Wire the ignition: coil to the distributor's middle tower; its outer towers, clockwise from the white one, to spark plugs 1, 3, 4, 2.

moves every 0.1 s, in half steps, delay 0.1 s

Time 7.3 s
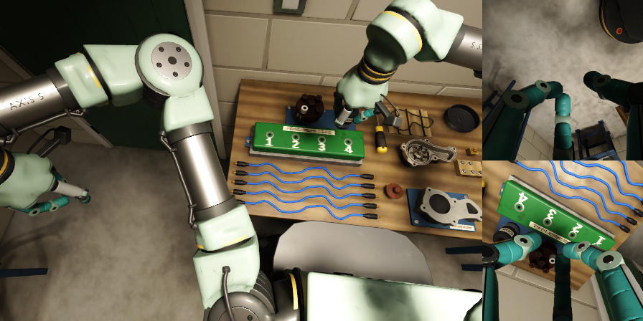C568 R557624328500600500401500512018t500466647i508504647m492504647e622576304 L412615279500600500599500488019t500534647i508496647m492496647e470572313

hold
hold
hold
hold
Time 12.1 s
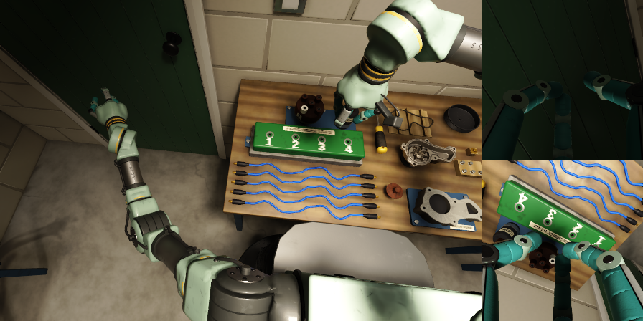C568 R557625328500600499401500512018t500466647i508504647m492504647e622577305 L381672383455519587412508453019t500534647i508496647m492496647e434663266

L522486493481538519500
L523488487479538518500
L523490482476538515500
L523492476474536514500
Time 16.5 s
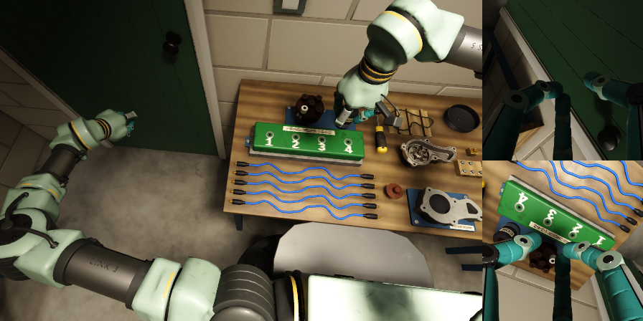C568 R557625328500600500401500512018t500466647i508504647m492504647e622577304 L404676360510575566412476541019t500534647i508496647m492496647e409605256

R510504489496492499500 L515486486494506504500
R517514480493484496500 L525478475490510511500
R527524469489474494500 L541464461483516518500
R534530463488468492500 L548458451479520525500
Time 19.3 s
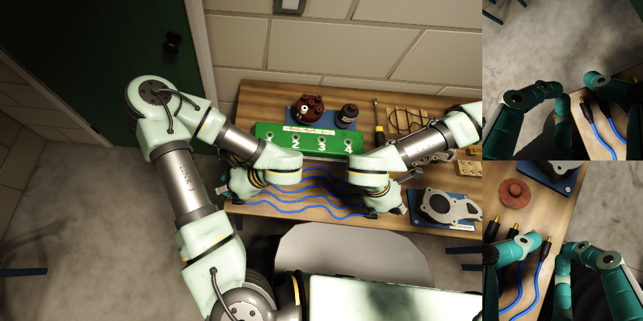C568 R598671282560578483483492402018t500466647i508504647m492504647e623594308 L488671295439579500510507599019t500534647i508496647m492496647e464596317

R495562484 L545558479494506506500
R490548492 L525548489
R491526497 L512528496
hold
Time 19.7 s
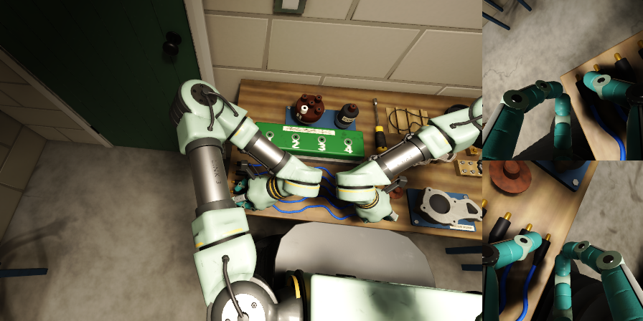C568 R597681280562577485489489401018t500466647i508504647m492504647e618602310 L494680292436577499512511599019t500534647i508496647m492496647e474606321

hold
hold
hold
hold
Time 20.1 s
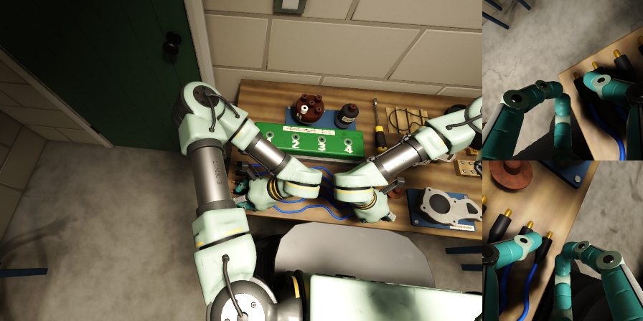C568 R597681280562577485488490401018t500466647i508504647m492504647e618602310 L494680292437577500512511599019t500534647i508496647m492496647e475607321

R501498498
L498498499
R500500500 L498500499
L498500499
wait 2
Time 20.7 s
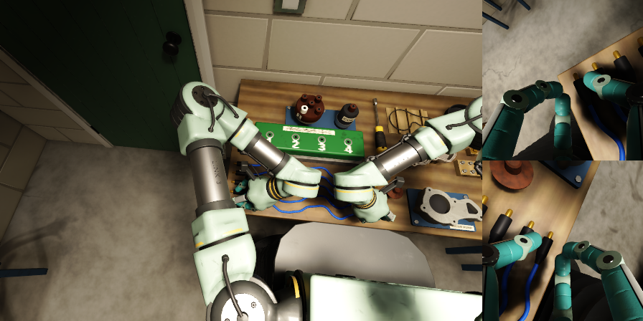C568 R596681281562577485488490401018t500466647i508504647m492504647e618603310 L494681293437577499512511599019t500534647i508496647m492496647e474606321

R496506494501500504500 L506506496499500497500
R492514491502500507500 L511514491500498494500
R487526489501498511500 L517528487499498489500
R485534489500498513500 L522536486500498487500
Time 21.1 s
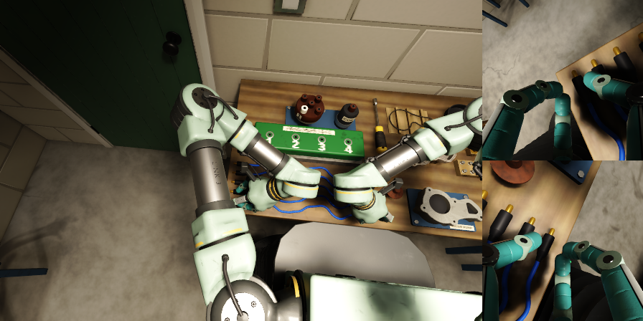C568 R595684280559579485489490401018t500466647i508504647m492504647e618605310 L495683292439579499512510599019t500534647i508496647m492496647e474609321

R487542489501500511500 L517544487
R492544491502500507500 L511546491500500494500
R497538495 L506538494
R501528496 L504528495
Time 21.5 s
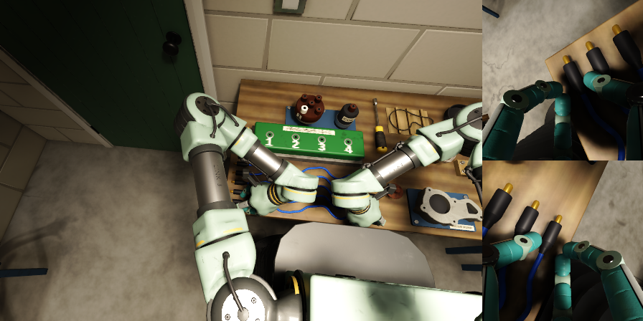C568 R593691279555582486490490401018t500466647i508504647m492504647e618611310 L497691290443582498512511599019t500534647i508496647m492496647e474616320

R503514492500500500500 L498514493499500502500
R506506487499500496500 L493506489501500504500
R513502487499500491500 L485502493501500509500
R519500494500500487500 L482500496501500511500
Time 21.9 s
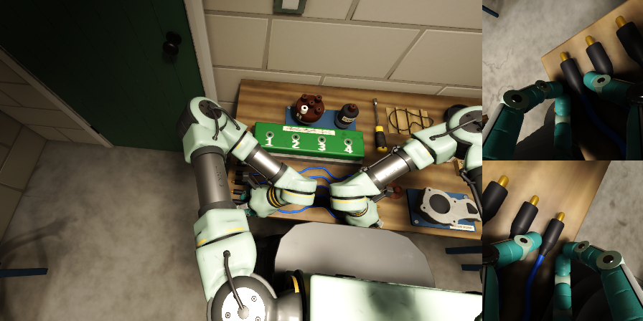C568 R594694278557581486490490401018t500466647i508504647m492504647e617613310 L496694289441581499512510599018t500534647i508496647m492496647e475618320

R520502498499500489500t500501500 L482502502501500511500t500499499
R515506501499500491500 L486506504501500509500
R508508501t500501499 L493508502
R504510499 L498510499t500502501
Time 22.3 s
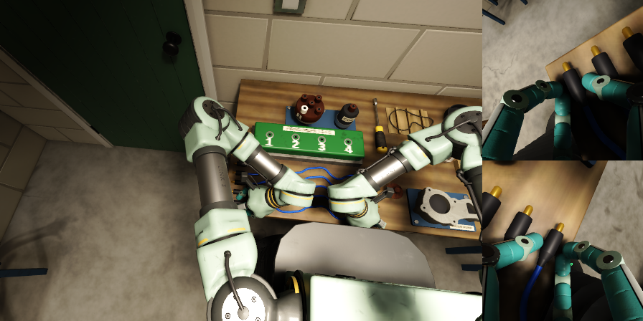C568 R596694278562577486489490401016t500468646i508504647m493504647e616614310 L494694290437577499511510599016t500532645i508496647m493496646e477618321

Rt500498500 Lt500504502m500500501
Rt500497502 Lt500505503m499500502
R503508499t500496503m498499501 Lt500506503m498500502
Rt500495504m497499502 Lt500508504m497500502
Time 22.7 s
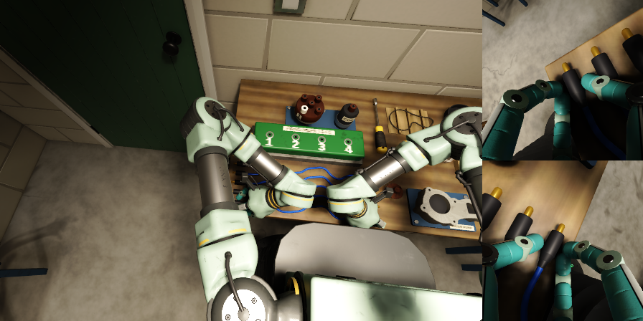C568 R597694278562577486489491401016t500469645i508504647m494504646e615614310 L494694290436577500511509599016t500531646i508496647m494496647e477618321

Rt500494504m496499502 Lt500509504m496500502
Rt500502501i496498500m503498500 Lt500497501i496502500m502502500
R505506497t500505500 L496506499t500494500i495502500
R505504497t500506500 L496504499t500493499
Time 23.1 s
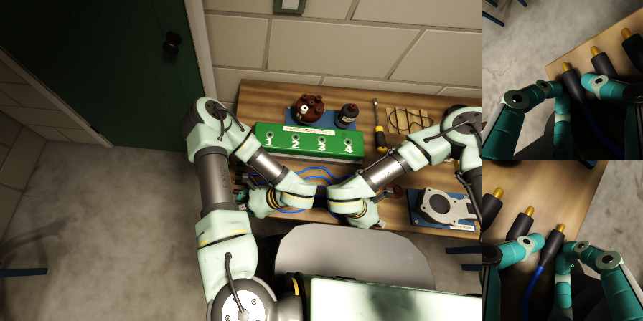C568 R596694278562577487489491401013t500470647i508503648m494503647e615613310 L494694290436577501511508599014t500530647i507497648m494497648e477618321

R504502495 L497502497m502501499
Rt500501500i496499498 Lt500499499m503502498
Rt500516493i476487482m522487483 Lt500483493i476513482m523513482
Rt500532482i461479460m537479461 Lt500467482i460521459m538522460
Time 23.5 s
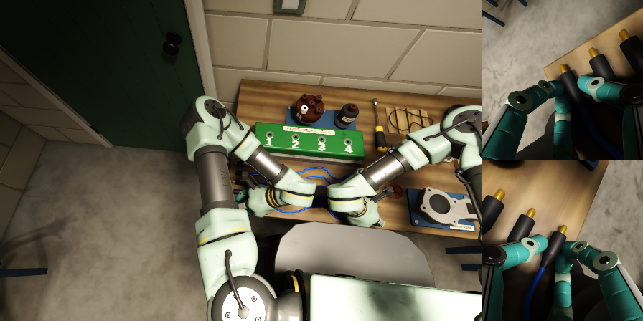C568 R597694278562577486489491401009t500474646i506502647m495502647e616614310 L494694290437577500511509599010t500526646i506498648m495498647e477618321

Rt500541471i455476439m544475439 Lt500459471i455524438m544525439
Rt500539473m543476441 Lt500460472i455523439m543524440
Lt500461473m543525441
Rt500536476 Lt500463475
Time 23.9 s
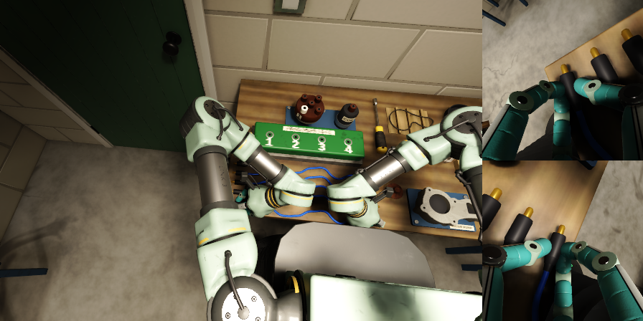C568 R597694278562577485489490401006t500478643i506502647m497503646e616614310 L494694290436577499511510599006t500522644i506498647m497497646e477618321

R501496498 L501496496
R499474497501500503500 L503476497
R496448499500502506500t500534478i456476444m541475445 L507448498499498496500
R490418499502504518500t500529483i459478454m538477455 L513418498499496483500t500467480i457523449m540524450
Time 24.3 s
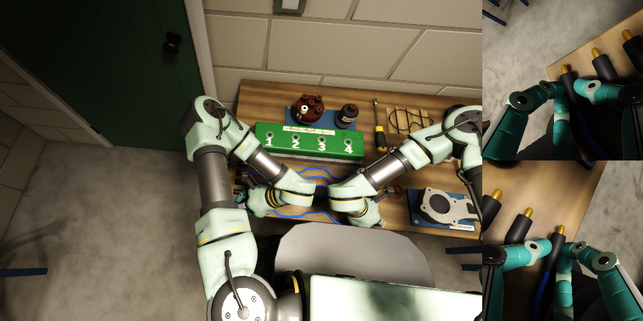C568 R596691278561578485489490401006t500478643i506502647m497503646e617611310 L494691290437578499511510599006t500522644i506498647m497497646e476616321

R485402501505506529500t500525487i462480462m535479463 L518400498500494470500t500472484i461521458m536522459
R485402508508508539500i462480461 L517402499500492462500t500473486i462520461m535522462
R487412519509508541500t500528485i461479458m537478459 L517414506501488458500t500471484i461521457m537522459
R494428536509510541500 L515432518501486458500t500467480i458522450m540524451
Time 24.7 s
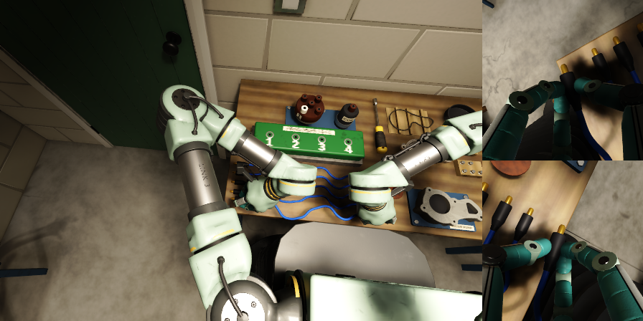C568 R593675280543589487487491401006t500477644i506502647m497503646e631599307 L497675290454589496508509599007t500523644i506499647m497497646e462604317

R497442552509510541500t500526486i462480461m535479462 L514446526503484459500t500464476i456523443m542525444
R503452565509512541500 L511458529505484460500t500463474i455524439m542526441
R504460575512512540500 L508464532509482461500
R507468580512512540500 L507472534509482461500t500463475
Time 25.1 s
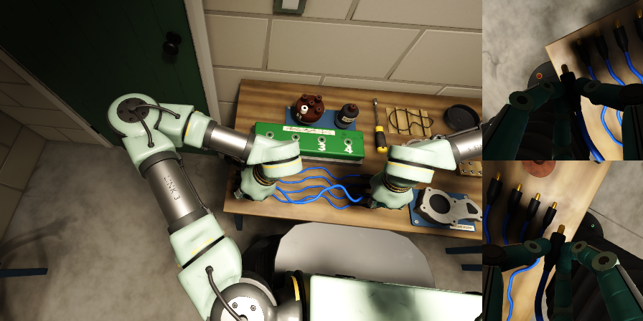C568 R593666291518598490482494402006t500477644i506502647m497503646e650593298 L500667296479598495500505600006t500522644i506499647m497497646e444600307

R507472585512512538500 L506476538509480461500
R510474588512512538500 L509480543509480461500
R512474590511512537500 L511482550509480461500
R512476590510512539500 L517482556509480461500
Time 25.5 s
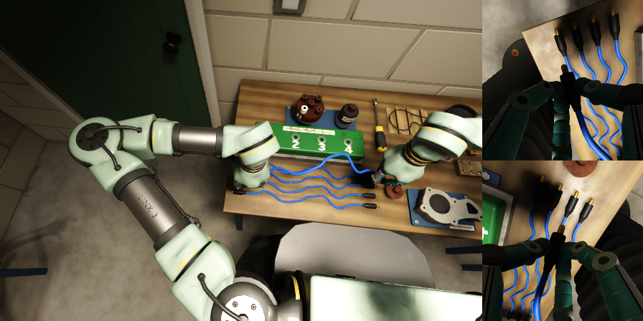C568 R593661306495600497476496403006t500477644i506502647m497503646e664596289 L503664304503600499489501599006t500522644i506499647m497497646e431603296

R512476590512512540500 L523482563509480461500
R510478590512512540500 L531484570509480461500
R512476590512512538500 L538484576509480461500
R512478589512512538500 L548484584509480461500
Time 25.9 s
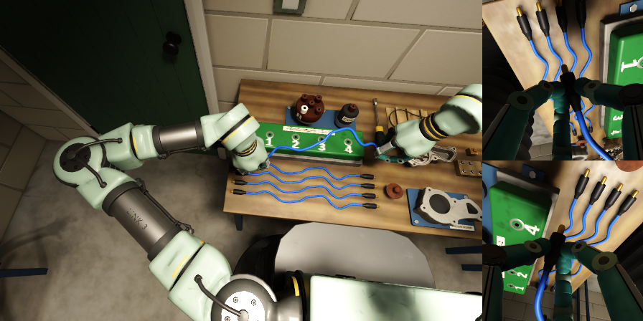C568 R595658323471596505470496405006t500477644i506502647m497503646e671602283 L508661316527596506477501597006t500522644i506499647m497497646e426608290

R510478588512514538500 L555484593509480461500
R509478585512514538500 L562484597508480463500
R510478584511512535500 L567486601508480463500
R508480581511512535500 L569486602508480465500
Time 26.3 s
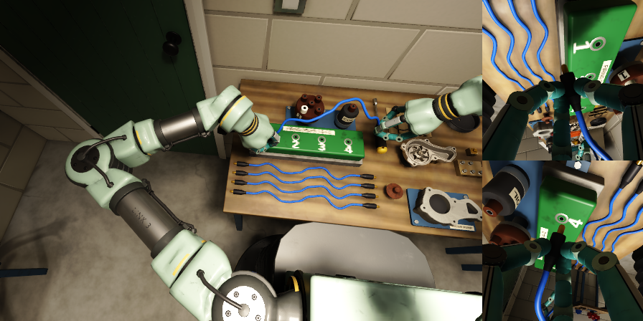C568 R596654339451586514464495407006t500477644i506502647m497503646e673608280 L520658334547587514466504594006t500522644i506499647m497497646e429613293

R507482580511512535500 L569486602508482465500e542532539
R503486577511512535500 L572488600510482465500
R502490575510510533500 L575492597509482467500
R496500568509510529500 L581498593508484471500
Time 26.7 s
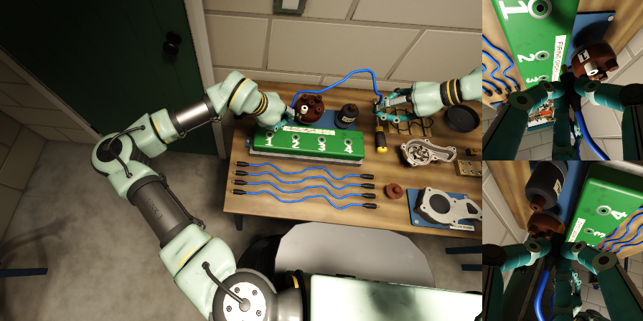C568 R597651354435573523459492409001t500486641i506496645m497497645e672615281 L533656352562575523457508590006t500522644i506499647m497497646e437619300

R488514561507508523500t500518490i463486464m535485465 L585504586506488475500
R477532543505506516500t500519488i460485457m538484458 L586514569506492483500
R474542527t500490506i498507501m500506502 L580520550
R479530512t500492507 L555516525
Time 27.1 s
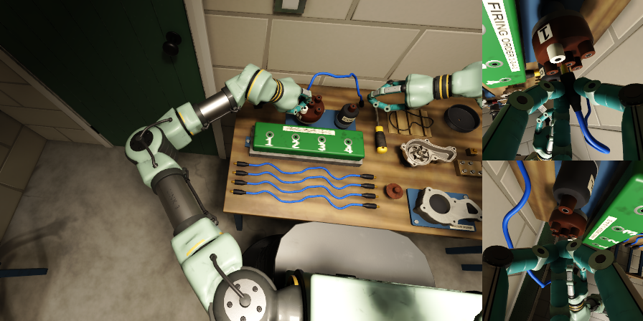C568 R593656364429564528457490410001t500487641i506496645m496497645e668623284 L548658366569566529453511587006t500522644i506499647m497497646e450626308

R489514502 Lt500464476i455524440m542525442
Rt500500502 Lt500468481i458522450m539524452
Rt500505500 Lt500473486i462520460m535522462
Rt500506500 Li462520461
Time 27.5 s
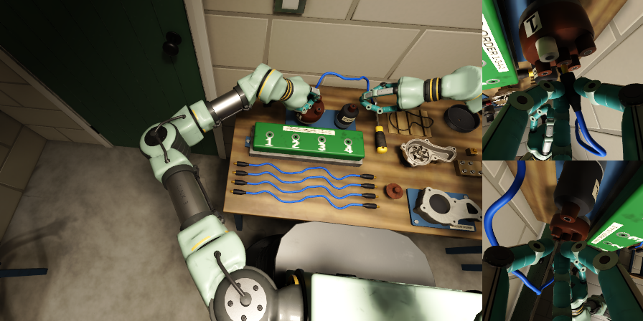C568 R592658364428564528456491411005t500482647i507502647m494502647e667624285 L552659367569566529453511587006t500523644i506499647m497497646e453627310

Rt500505500 Lt500473486
Rt500505500
Rt500488500i500502499m499502499
Rt500479500
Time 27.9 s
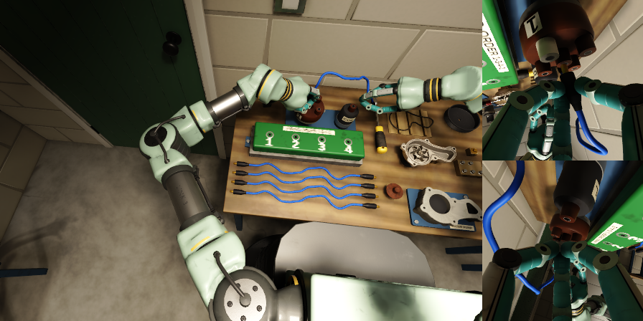C568 R592658364429564528456491411003t500485647i507503647m494503647e667624285 L552660367569566529452511587007t500523644i506499647m497497646e453627310

hold
hold
hold
hold
